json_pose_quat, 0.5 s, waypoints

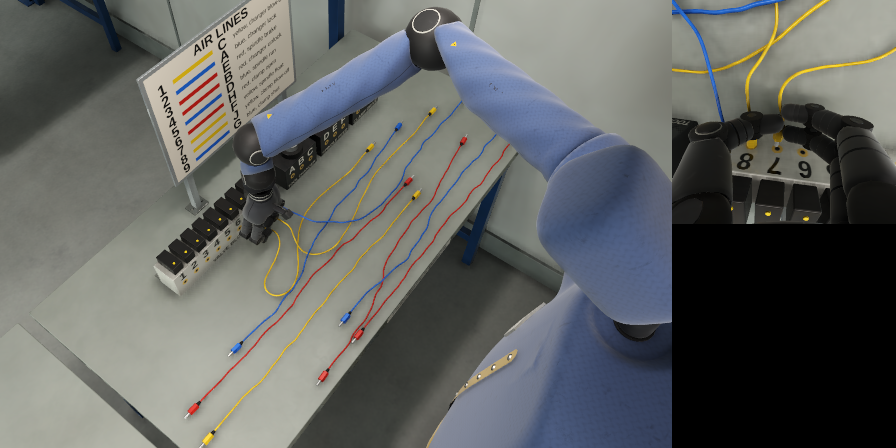R 835 -138 895, 9 -4 -100, -13 99 -5, 0, tips 0 -12 158, 15 6 159, -15 9 161. Base. Camera 125 410 2230, 36 -42 -83, -76 -65 0
{"arm": {"position": [0.835, -0.138, 0.895], "rotation": [0.044, -0.064, 0.997, -0.021], "gripper": 0.000, "thumb": [0.000, -0.012, 0.158], "index": [0.015, 0.006, 0.159], "middle": [-0.015, 0.009, 0.161]}, "base": [0.000, 0.000, 0.000]}

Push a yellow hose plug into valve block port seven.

{"arm": {"position": [0.841, -0.137, 0.891], "rotation": [0.082, -0.084, 0.993, -0.019], "thumb": [0.000, -0.008, 0.156], "index": [0.015, 0.004, 0.158], "middle": [-0.015, 0.004, 0.158]}}
